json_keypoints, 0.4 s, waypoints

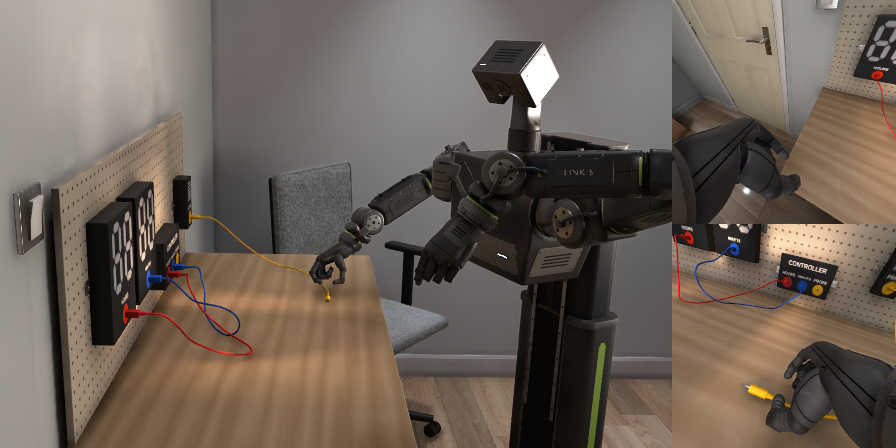R 273 -440 31, 21 42 -88, 89 -46 0, 13, tips 14 21 90, 14 57 91, 5 36 63, -9 34 56, -18 33 50. L 419 233 281, 1 -55 -84, -87 -41 26, 13, tips 12 -21 104, 13 -57 105, 6 -36 62, -8 -34 55, -18 -32 50. Base. Camera 1065 1226 654, -42 -87 -24, -90 43 3
{"right": {"points": [247.6, -489.5, 137.5, 258.5, -432.0, 31.5, 287.8, -447.1, 31.4], "thumb": [14.4, 21.2, 90.3], "index": [14.5, 57.4, 91.3], "middle": [5.4, 36.1, 62.5], "ring": [-8.6, 33.6, 55.5], "little": [-17.7, 33.3, 49.8]}, "left": {"points": [417.6, 299.0, 381.6, 404.4, 226.5, 285.5, 432.8, 239.8, 277.0], "thumb": [12.2, -21.4, 104.2], "index": [12.5, -57.1, 105.3], "middle": [5.7, -36.1, 62.3], "ring": [-8.4, -33.9, 55.3], "little": [-18.0, -32.3, 49.5]}, "base": [0.0, 0.0, 0.000]}

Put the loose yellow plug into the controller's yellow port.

{"right": {"points": [260.5, -465.3, 104.7, 269.5, -407.4, -1.4, 299.5, -421.3, -1.2], "thumb": [14.4, 21.0, 90.3], "index": [14.5, 57.5, 91.3], "middle": [5.4, 36.2, 62.6], "ring": [-8.7, 33.9, 54.9], "little": [-18.2, 33.3, 49.2]}, "left": {"points": [417.4, 299.0, 381.7, 404.2, 226.5, 285.6, 432.8, 239.9, 277.1], "thumb": [12.4, -21.8, 105.1], "index": [12.2, -56.7, 105.4], "ring": [-8.5, -34.7, 54.8], "little": [-17.6, -32.3, 49.0]}, "base": [0.0, -0.1, 0.000]}
